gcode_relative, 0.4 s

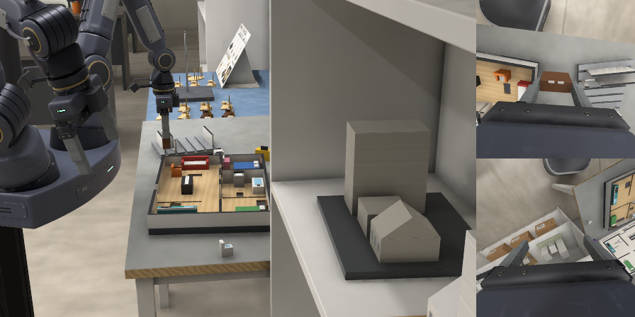R 368 -370 339, 19 20 -96, 0 98 21, 110. L 184 445 118, 0 0 -100, -36 93 0, 59. Base. Camera 888 -1392 709, -24 91 -33, 97 25 -2

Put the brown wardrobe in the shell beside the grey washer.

T1 G91 G1 X-0.2 Y-0.3 Z0.0
T2 G91 G1 X62.7 Y-27.0 Z19.5 A0.2 B0.1 C-21.6 S49.0
